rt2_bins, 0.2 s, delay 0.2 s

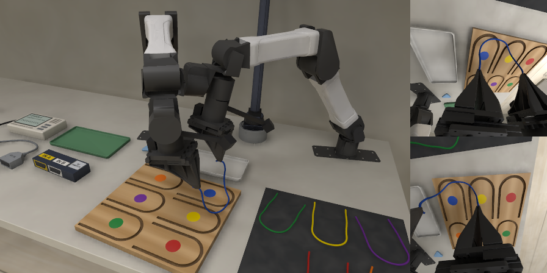R 432 -115 108, 5 15 -99, 99 -12 3, 2. L 320 -78 111, 13 -19 -97, 96 -24 17, 2. Camera 944 -10 522, -86 -15 -49, -17 99 0

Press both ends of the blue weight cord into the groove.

0 125 142 139 128 126 138 255 123 139 137 128 128 127 255
